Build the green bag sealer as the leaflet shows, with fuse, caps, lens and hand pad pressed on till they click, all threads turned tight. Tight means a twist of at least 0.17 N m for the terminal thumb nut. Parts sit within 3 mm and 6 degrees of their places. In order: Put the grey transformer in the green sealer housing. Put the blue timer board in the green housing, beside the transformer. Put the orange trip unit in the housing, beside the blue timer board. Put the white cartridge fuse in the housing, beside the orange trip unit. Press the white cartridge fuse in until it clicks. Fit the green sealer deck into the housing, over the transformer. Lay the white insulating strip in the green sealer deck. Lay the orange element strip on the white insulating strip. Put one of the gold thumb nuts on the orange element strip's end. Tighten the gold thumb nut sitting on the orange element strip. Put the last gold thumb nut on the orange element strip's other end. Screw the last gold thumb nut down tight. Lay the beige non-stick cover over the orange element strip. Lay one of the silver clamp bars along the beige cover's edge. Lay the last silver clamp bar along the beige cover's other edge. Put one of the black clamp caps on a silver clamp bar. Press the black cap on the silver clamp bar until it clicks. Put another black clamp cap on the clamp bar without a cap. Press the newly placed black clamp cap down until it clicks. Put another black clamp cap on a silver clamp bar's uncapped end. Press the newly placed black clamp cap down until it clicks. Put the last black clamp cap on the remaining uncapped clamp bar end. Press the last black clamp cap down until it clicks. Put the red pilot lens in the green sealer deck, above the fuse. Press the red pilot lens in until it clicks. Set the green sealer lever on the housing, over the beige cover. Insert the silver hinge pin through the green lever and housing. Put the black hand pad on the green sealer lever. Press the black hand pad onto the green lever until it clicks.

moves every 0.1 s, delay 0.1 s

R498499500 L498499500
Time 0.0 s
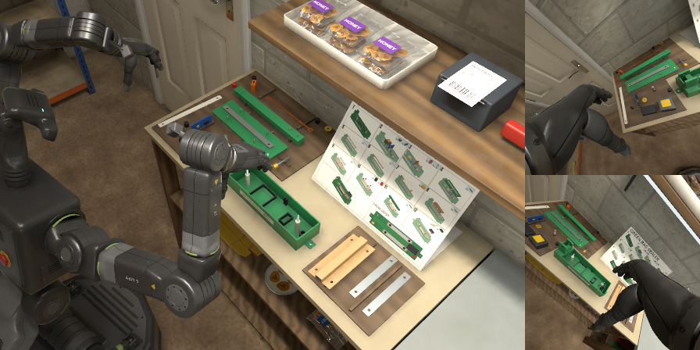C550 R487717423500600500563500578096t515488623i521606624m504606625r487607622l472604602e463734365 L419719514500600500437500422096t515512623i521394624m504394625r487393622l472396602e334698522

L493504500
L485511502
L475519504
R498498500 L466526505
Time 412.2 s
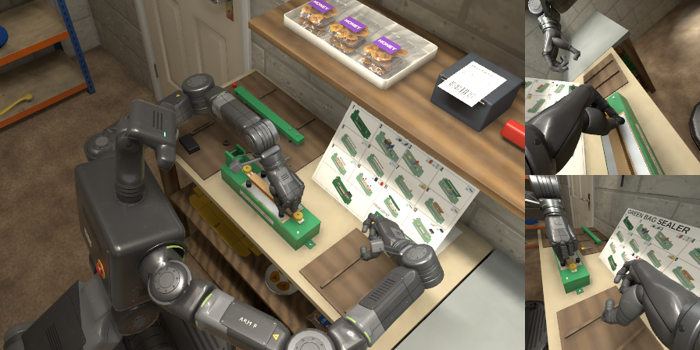C550 R562764411453585524516482597020t516522606i517572608m506543574r490540566l478539559e523735328 L514776444500600500435500576000t515461625i517451625m506456573r490460565l478461559e454744525

L498507500t501490497i501507497m500500499
L499509500t502487496i502511496m500500497r500499498l500499498
L499511500t502486496i502512495r500500497
L499513500t502485495i502513495m500500497r500500497l500500498
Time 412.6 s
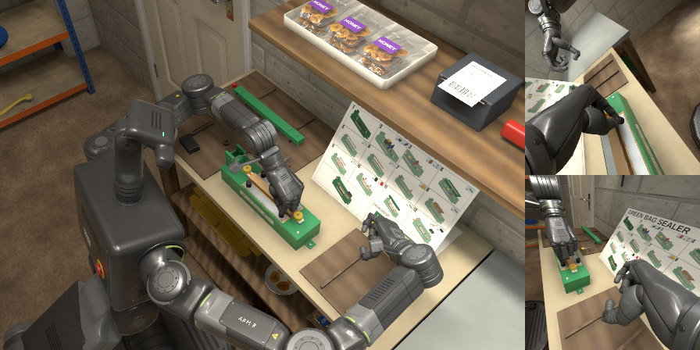C550 R561764411453585524516482597020t516522606i517572608m506543574r490540566l478539559e523735328 L514777444501600500435501576000t514460625i517450625m506456569r490459562l479460556e454745525

L499515500m500500497r500500497l500499498
L500517501m500500497l500499498
L500519501m500500497r500499497l500499498
L500522500m500500497l500499498
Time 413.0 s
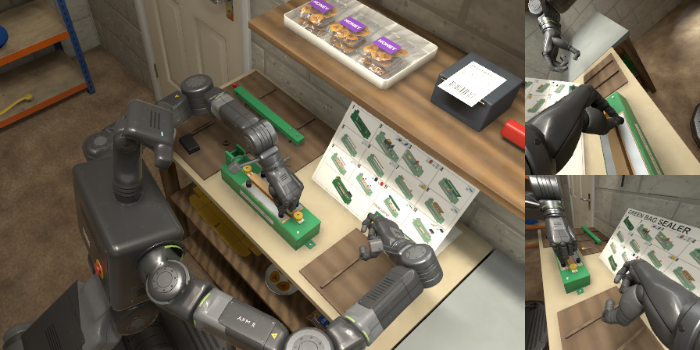C550 R561764411453585523516482597020t516522606i517572608m506543574r490540566l478539559e523736329 L514777444501600500435501576000t514460625i517450625m506456566r490459559l478459553e454745525

L500524500m500499498l500499498
R501500501 L501500501500500501500m500499498r499499499
L502500500500500500500
R501499500 L502501500r500499499
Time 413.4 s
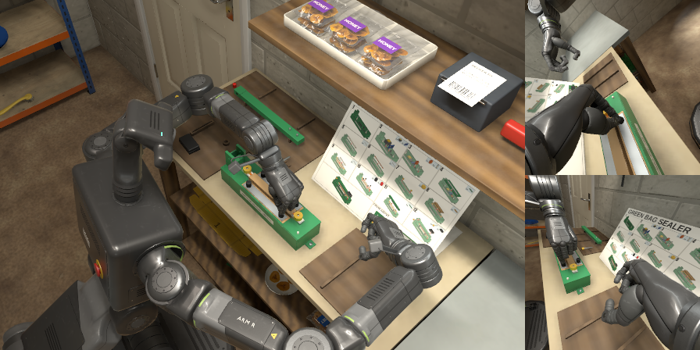C550 R561764411453585523516482597020t516522606i517572608m506543574r490540566l478539559e523736329 L514777444501600500435500576000t514459624i517450625m506455563r490458557l478458551e454745525

Lt502485495
Lt501484495
hold
hold
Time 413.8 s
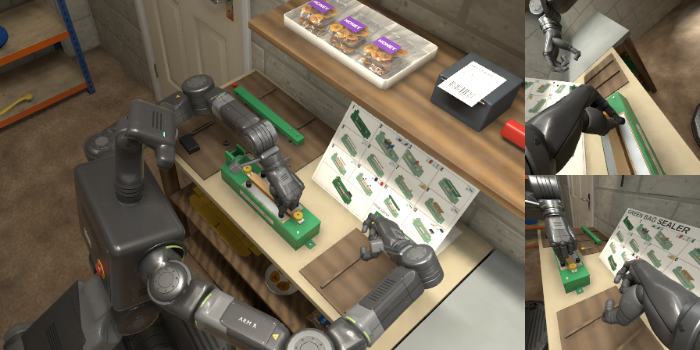C550 R562764411453585524517482597020t516522606i517572608m506543574r490540566l478539559e523736328 L514777444502600500435501576000t514461625i517452625m506455563r490458556l478458551e454745525

L499503500r499499500
L499500500t502486495i502510496m500500501
L499492500t501495497i500500499m500501504r500500503l501502502
L500484500t501507499i498487501m500502508r501503505l501503504
L499478500t501514500i498482500m500500507r500503508l501502507
L498480500m500500503
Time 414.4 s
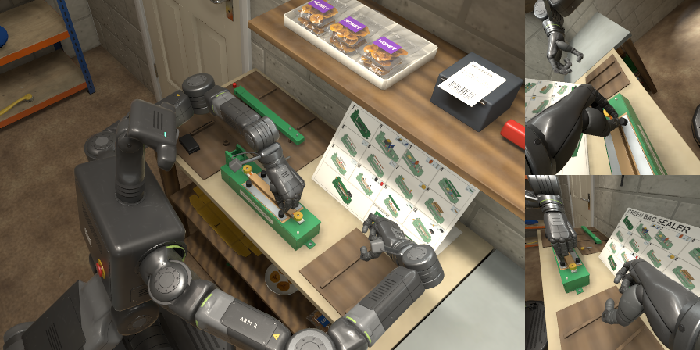C550 R562764411453585524516482597020t516522606i517572608m506543574r490540566l478539559e523736328 L515773444502600500435501576000t514463624i516445625m506457568r490459560l479460554e454744525

L498488501m500500502r500500504l500500504
Lm500500502r500500502
hold
Lm500500502r500500501
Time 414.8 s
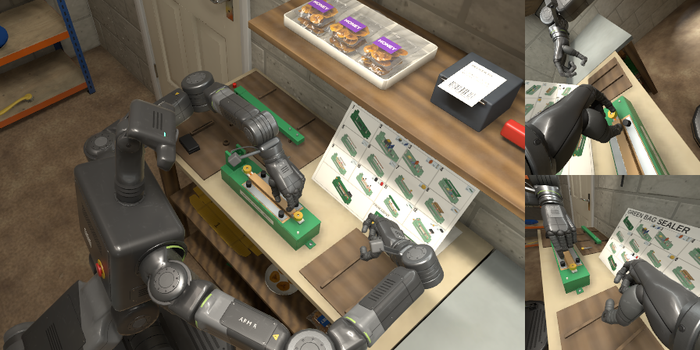C550 R562764411453585524517482597020t516522606i517572608m506543574r490540566l478539559e523736328 L514769444502600500435501576014t515474625i515432625m506456572r490460565l479461559e455741524

Lt500499500i500501500m500500502
L497499508500499500500
L494499518500497500500
L490499535500495500500e476501521
L486500550500493500500e465502528
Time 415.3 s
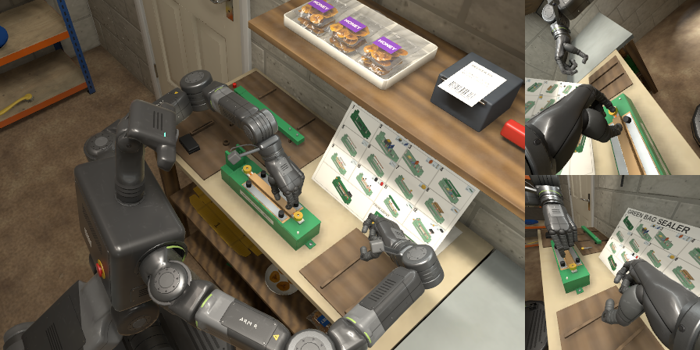C550 R562764411453585524516482597020t516522606i517572608m506543574r490540566l478539559e523736328 L514769446502600500434501575013t515473625i515433625m506456574r490460566l479461559e453742527

L483499562500491500500e456505532
L481500566500491501500e453508530
L482499567500491501500e451506526
L482499567500490501500e451505522
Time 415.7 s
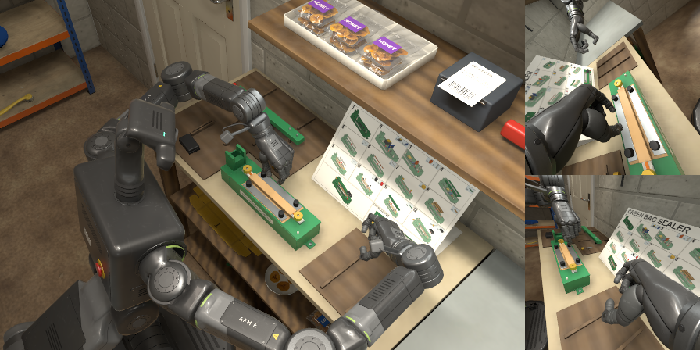C550 R562764412453585523516482597020t516522606i517572608m506543574r490540566l478539559e523736328 L508769470502600500425501567013t515473625i515433625m506456574r490460566l479461559e436743539

L482499567500490500500e451504518
L481500567500490500500
L482499568500490500500
L482499568500490501500
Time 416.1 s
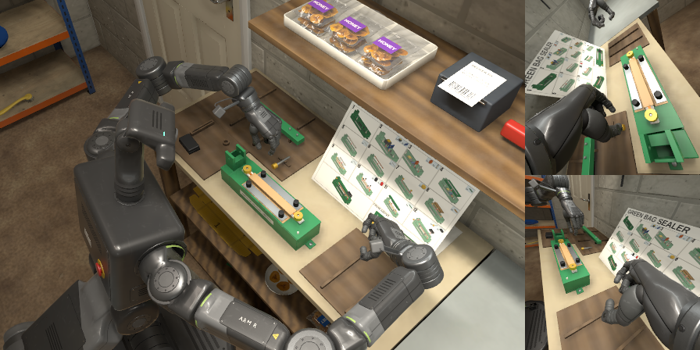C550 R562764411453585524517482597020t516522606i517572608m506543574r490540566l478539559e523735328 L502769493501600500418501557013t515473625i515433625m506456574r490460566l479461559e416745546

L482499567501491501500
L482499567501491500500e468499503
L482501567501490500500
L482502567500490500500
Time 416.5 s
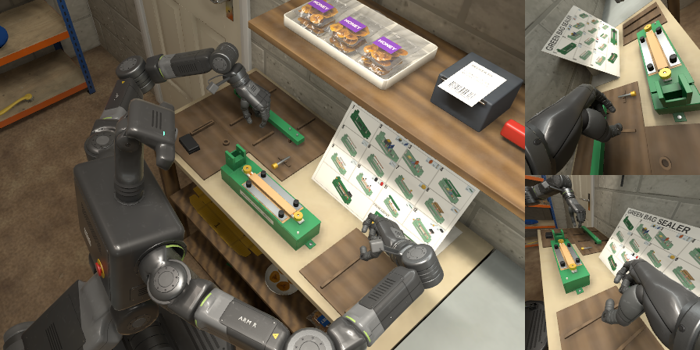C550 R562764412453585524517482597020t516522606i517572608m506543574r490540566l478539559e523736328 L495769521501600500411501546013t515473625i515433625m506456574r490460566l479461559e401746549

L482505566500490500500
L482509566500490500500
L482513565500490501500
L483514564501491501500e494500499
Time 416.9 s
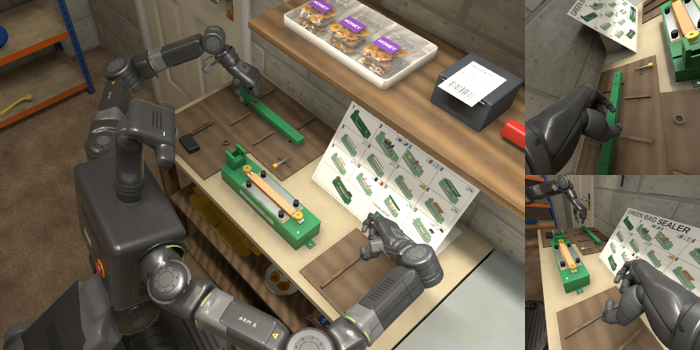C550 R562764412453585524516482597020t516522606i517572608m506543574r490540566l478539559e523736328 L487772551501600499405501531013t515473625i515433625m506456574r490460566l479461559e392748549

L483515564501490501500
L483515564501490500500
L483515560501491500500
L485515556501492500500
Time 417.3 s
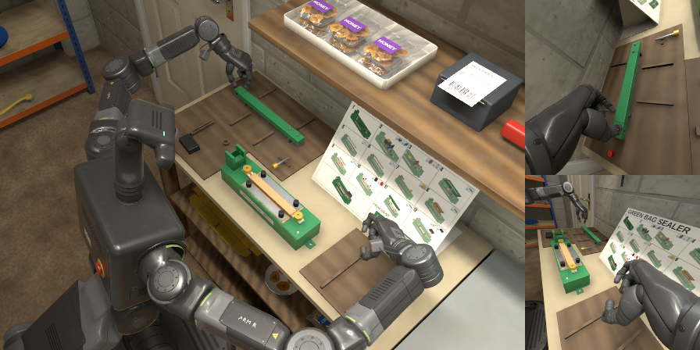C550 R562764412453585524516482597020t516522606i517572608m506543574r490540566l478539559e523736328 L481777574500600499402500520013t515473625i515433625m506456574r490460566l479461559e392748549

L489514543501494500500
L492514530501495500500
L496513515
L498513505
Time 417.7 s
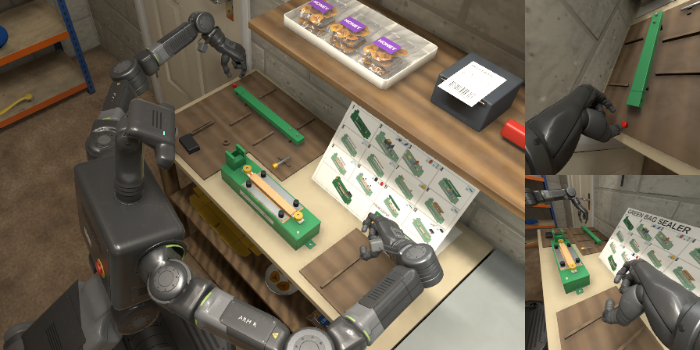C550 R562764412453585523516482597020t516522606i517572608m506543574r490540566l478539559e523736328 L476784596500600499400500509013t515473625i515433625m506456574r490460566l479461559e398749549

L500509499
L500504499
L500501499
hold
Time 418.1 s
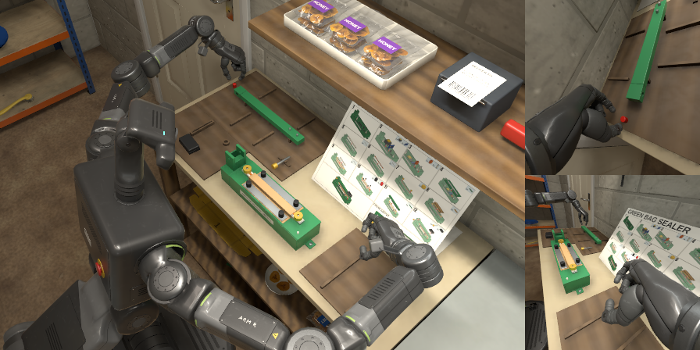C550 R561764412453585523516482597020t516522606i517572608m506543574r490540566l478539559e523736328 L475788598500600500400500508013t515473625i515433625m506456574r490460566l479461559e398751549

hold
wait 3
L500498498
hold
hold
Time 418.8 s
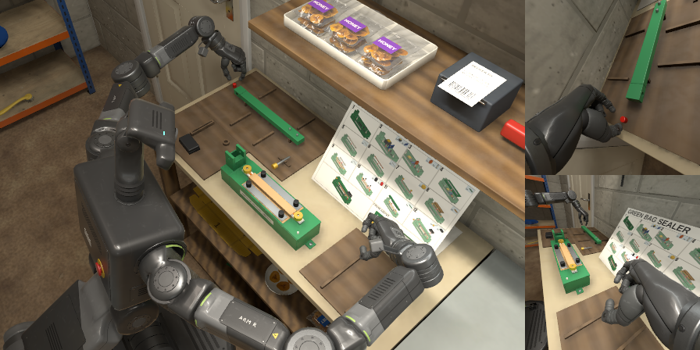C550 R561764412453585523516482597020t516522606i517572608m506543574r490540566l478539559e523736328 L475789598500600500400500508013t515473625i515433625m506456574r490460566l479461559e398751549

L499499499
hold
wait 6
L499506498
L498514497
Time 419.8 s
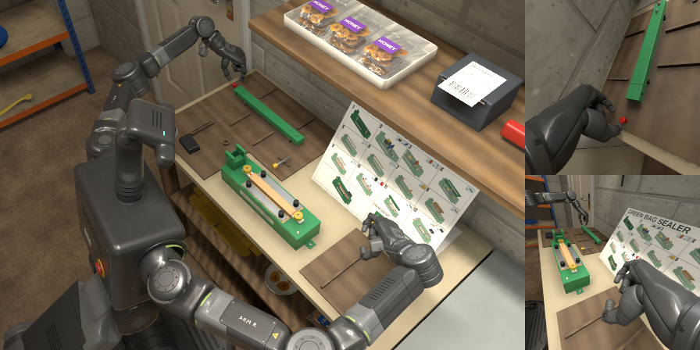C550 R561764412453585523516482597020t516522606i517572608m506543574r490540566l478539559e523736328 L475789598500600500400500508013t515473625i515433625m506456574r490460566l479461559e398751549

L498516497
L499513498e499502500
L500507499
L499502500
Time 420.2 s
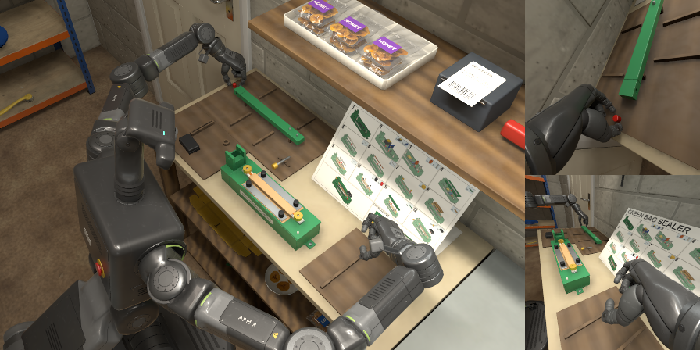C550 R561764412453585523516482597020t516522606i517572608m506543574r490540566l478539559e523736328 L475795597500600500400500508013t515473625i515433625m506456574r490460566l479461559e396753548

hold
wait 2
Lt500495500i500504500
hold
Lt500494500i500504500
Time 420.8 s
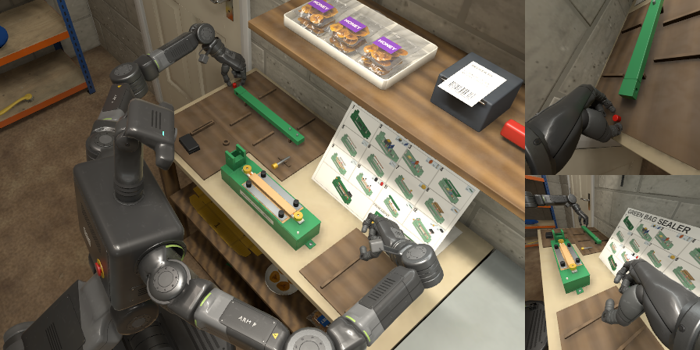C550 R561764412453585523516482597020t516522606i517572608m506543574r490540566l478539559e523735328 L475795597500600500400500508013t515473625i515433625m506456574r490460566l479461559e396753548

Lt500493499i500504500
Lt500493499i500504500
Lt499493499i500505500
Lt499493499i500505500
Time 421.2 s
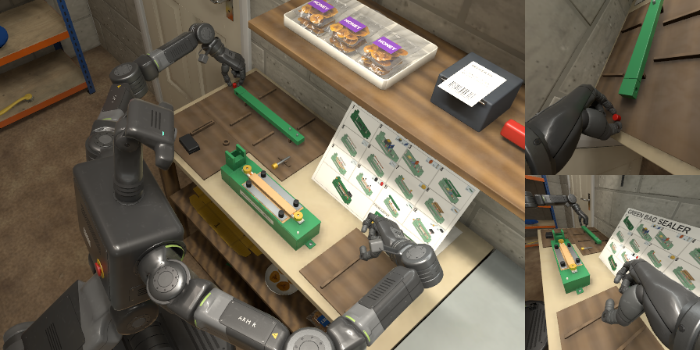C550 R561764412453585523516482597020t516522606i517572608m506543574r490540566l478539559e523735329 L475795597500600500400500508007t515469625i516439625m506456574r490460566l479461559e396753548

Li501505500
Lt501496499i501503499
L499502499t501492497i501506497m500500498r500500498l500500499
Lt502488496i502510496m500500497r500500497l501500497
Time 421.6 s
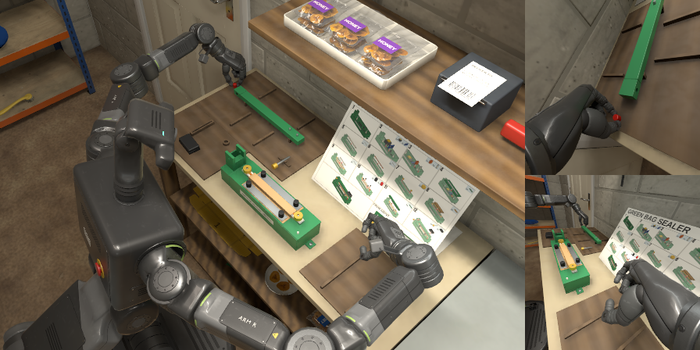C550 R562764412453585523516482597020t516522606i517572608m506543574r490540566l478539559e523735328 L475795597500600500400500508002t515467625i516442626m506456574r490460566l479461559e396753548

Lt502487496m500500497
Lt502488497m500500497r500500497
Lm500500497r500500497l501500498
Lm500500497l500500498
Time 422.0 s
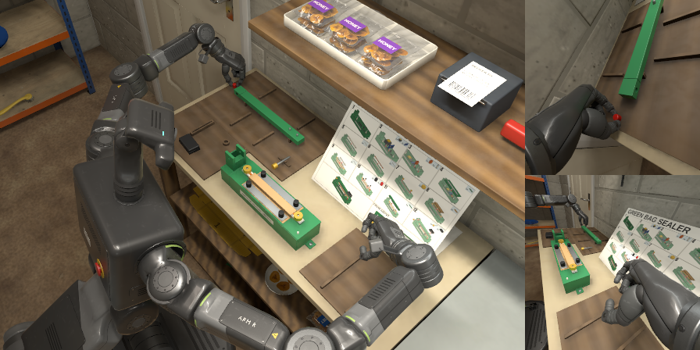C550 R561764412453585523516482597020t516522606i517572608m506543574r490540566l478539559e523735328 L475795597500600500400500508001t515466624i517442625m506456571r490460563l479461557e396753548

Lm500500497r500500497l500500498
Lm500500497l500500498
L499499500m500500497r500499497l500499498
hold
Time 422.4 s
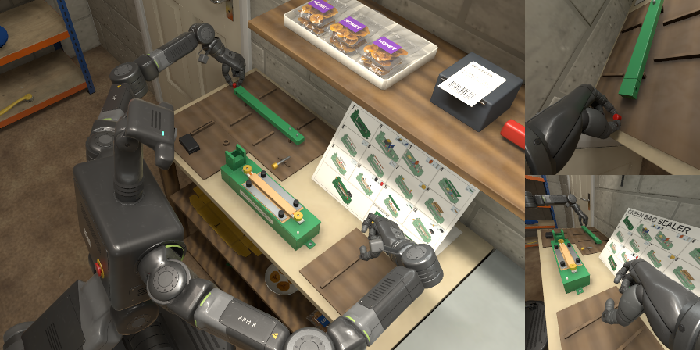C550 R561764412453585523516482597020t516522606i517572608m506543574r490540566l478539559e523735328 L475795597500600500400500508001t515466624i517442625m506456567r490460559l479461554e396753548

Lt503489496m500500497l500499498
Lm500499498r499499499
Lt502491497i500509497
Lt500496499i500504499m500500501r500499500
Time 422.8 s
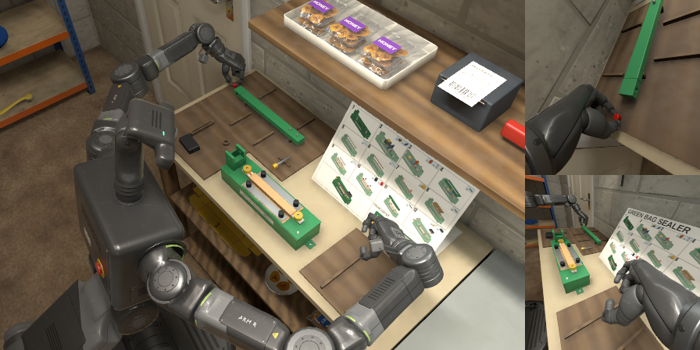C550 R562764412453585523516482597020t516522606i517572608m506543574r490540566l478539559e523735328 L475795597500600500400500508001t516465624i517442625m507456563r490459557l478459552e396753548

Lt499500500i501500500r501501501l500500501
L500499499t499501500i501499500
Lt499502500i500498500
Lt500502500i500498500
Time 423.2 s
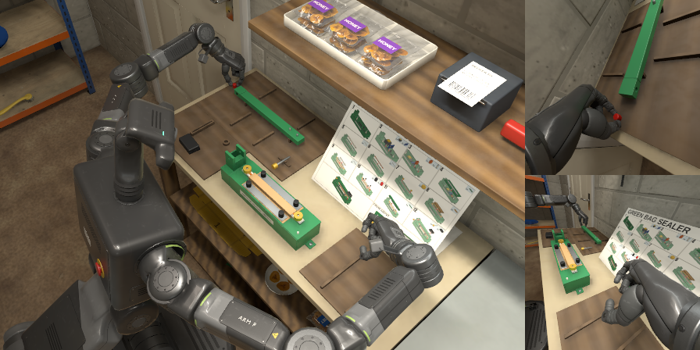C550 R561764412453585523516482597020t516522606i517572608m506543574r490540566l478539559e523735328 L475795597500600500400500508003t515466624i517441625m507456564r491459558l478459552e396753548

Lt500505500i499495500m500500501
Li499494500m500500502r500500502l501501503
Lt500504500i498494500m500503505r499499505l500501504
Lt500501500i498495500l500501503
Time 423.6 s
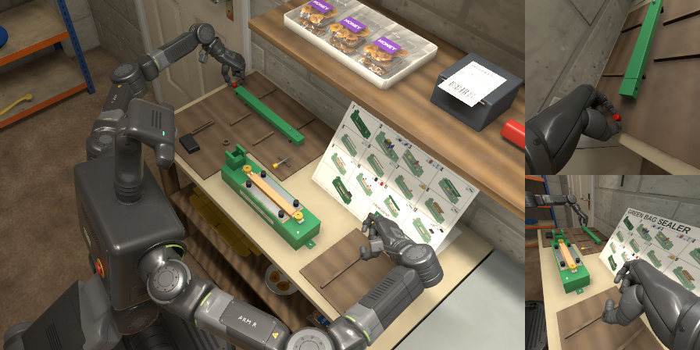C550 R561764412453585523516482597020t516522606i517572608m506543574r490540566l478539559e523735328 L475795597500600500400500508009t515471624i516437625m507456565r491460558l478460553e396753548

Lm500502504r499500504
L498500498r500501503l500500502
L498501497t500499500i500499500m500498505r500501503l501500504
Lt501495499i501504499m500498503l501500503
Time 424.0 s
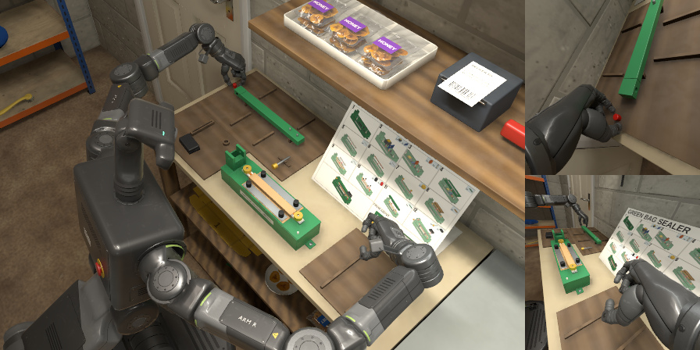C550 R561764412453585523516482597020t516522606i517572608m506543574r490540566l478539559e523735328 L475795597500600500400500508011t515472624i515432625m507459570r490460564l478461556e396753548

Lt501491498i501509498m500498500r500499498l501500499
L499501499t502488497i502512497m500500497r500500497
Li501508498m500500497r500500497
Li501505499m500500497r500500497l501500498
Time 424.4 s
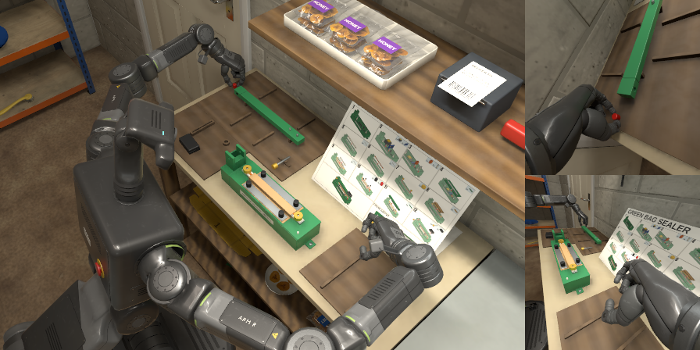C550 R561764412453585523516482597020t516522606i517572608m506543574r490540566l478539559e523735328 L474795596500600500400500508002t515465623i516439624m507457572r490460564l479460558e395753548

Lm500500497r500500497l501500498
Li501505499m500500497l500500498
Lt501494499i501506499m500500497r500500497l500500498
Lt501493498m500500497l500500498
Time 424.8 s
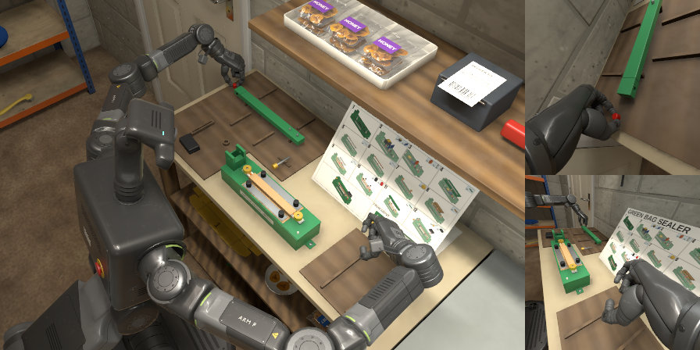C550 R561764412453585523516482597020t516522606i517572608m506543574r490540566l478539559e523735328 L474795597500600500400500508001t515464623i516440624m507457567r490460560l479460555e395753548

Lm500500497r500499497l500499498
Lt501492498i501507498l500499498
Lm500499498
L499497499r500499499l500499499
L499488499
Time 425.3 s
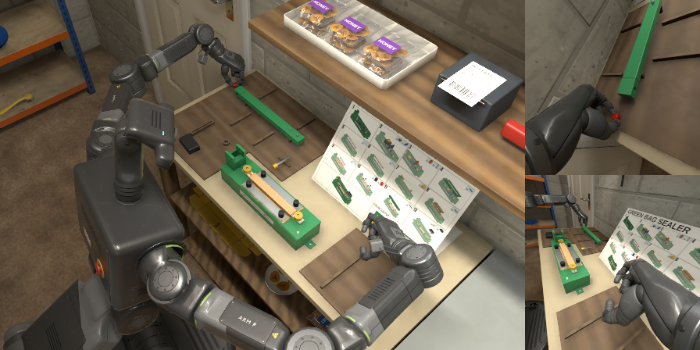C550 R561764412453585523516482597020t516522606i517572608m506543574r490540566l478539559e523735328 L475795597500600500400500508001t515464623i516440624m507456564r490459557l479459552e395753548

L500477496t501494498i500506498m500499499r499499499l500499499
L503467487t501497499i500503499r499499499
L507463474t501498500i500501500m500500501r500499500l500500501
L512461459t500498500m499501503r500500502
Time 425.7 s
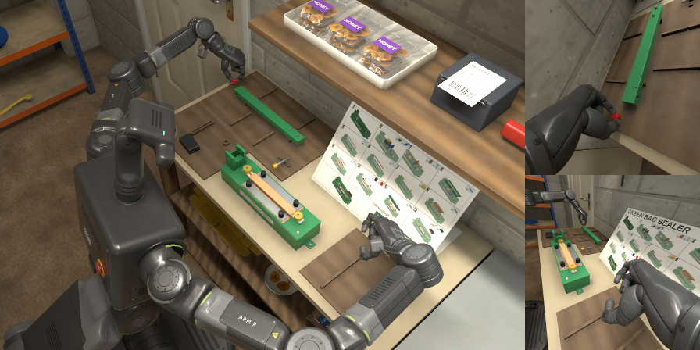C550 R562764412453585523516482597020t516522606i517572608m506543574r490540566l478539559e523735328 L475788595500600500400500508002t515464623i516440624m507455563r490458556l478458551e394751548

L515464448t500497499i500503499l501501502
L517469441t500496499i500505499e493492500
L518476438499500500500t500495498l501500500e496492500
L519483435t500494498i501507498m500499499r500499499e501494500
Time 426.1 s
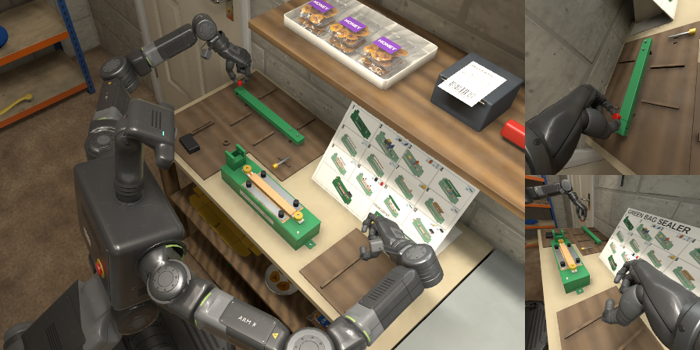C550 R561764412453585523516482597020t516522606i517572608m506543574r490540566l478539559e523735328 L482773573500600501400500508001t515464624i516439625m506456565r490458558l479459553e390747548

L519490434t500493498i501508498r500499498l500499498e504497500
L519495433t501492498i502509497m500499498
L519499432
L520499433t501491497i501509497r500499499
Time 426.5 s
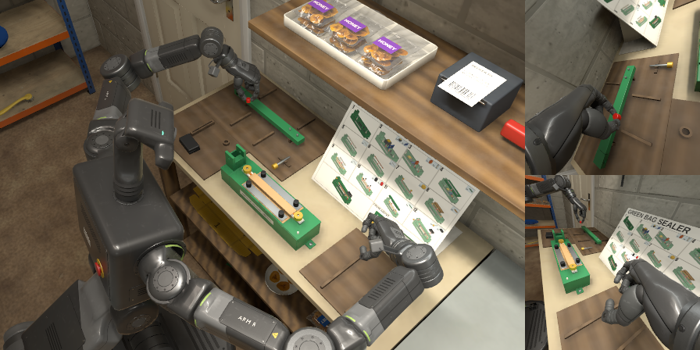C550 R561764412453585523516482597020t516522606i517572608m506543574r490540566l478539559e523735328 L489770546500600500400500508001t515464624i516440625m506455563r490458557l478458551e391745548

L520499433
L519499433e533495499
L519499434e538493497
L519499434t501493498i501507498e544493494
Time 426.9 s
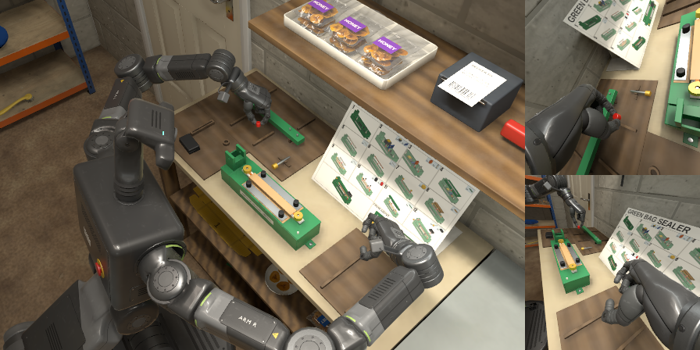C550 R562764412453585523516482597020t516522606i517572608m506543574r490540566l478539559e523735328 L498770519500600500400500508001t515464623i516441625m506455563r490457556l478458551e402745548

L519499434t501492498i501508498
L519498433t501495499i501505499
L519499434t500497499i500503499m500500501r500500501
L519499433m500501502r500501502l501501501e556492477
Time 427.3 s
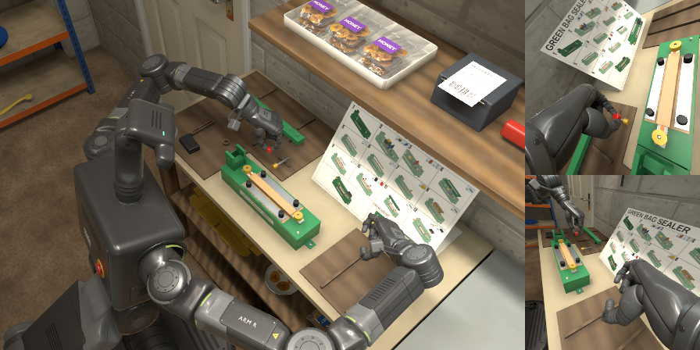C550 R562764411453585523516482597020t516522606i517572608m506543574r490540566l478539559e523735328 L506770492500600500400500508001t515464624i516440625m506455563r490457556l478458551e421742545

L518499434t500497499m500501503l501501502e555488471
L518500435r500501502
L518501434
L518504435
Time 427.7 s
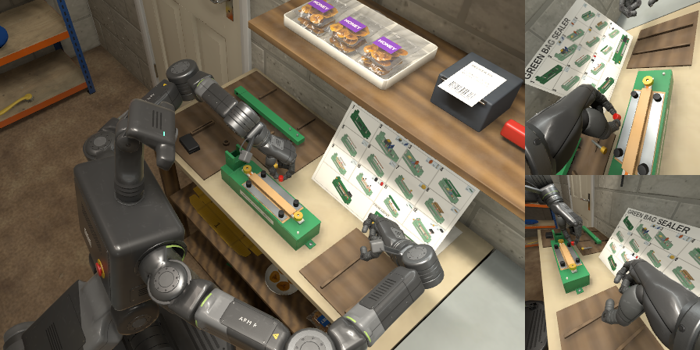C550 R562764411453585524516482597020t516522606i517572608m506543574r490540566l478539559e523735328 L514770465500600500400500508001t515464624i516440625m506456566r490458558l479459553e443738534

L518505437
L517508441e539496454
L514509448
L510509461t501495499i501506499
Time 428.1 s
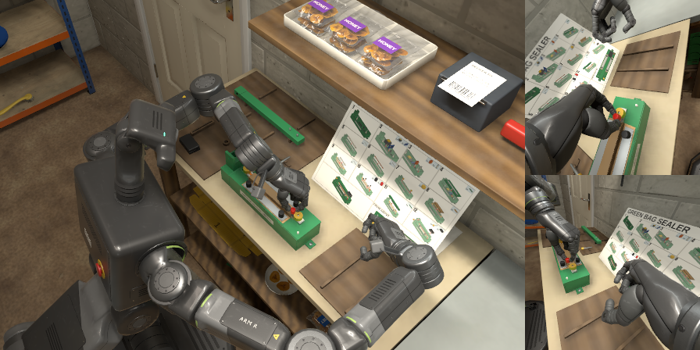C550 R562764411453585524516482597020t516522606i517572608m506543574r490540566l478539559e523735328 L521773440499600500400499508001t515464624i516440625m506456566r490458559l479459553e462737515

L506509475t501496499i501505499
L502511489i500504499
L500511497t500496499
L499508500m500500501l500500501
